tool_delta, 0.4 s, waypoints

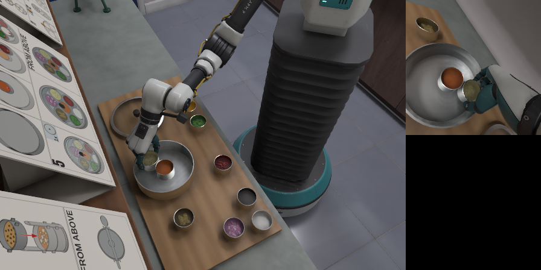R -188 838 528, 0 100 0, -54 0 -84, 37, tips 15 11 124, 15 82 125, 6 45 63, -10 43 56, -22 42 51. Base. Camera 886, -2 80 59, 100 2 0

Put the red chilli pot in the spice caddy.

R501500486500500500503t500499500i500501500m500499506r500497505l500498503 B500500500
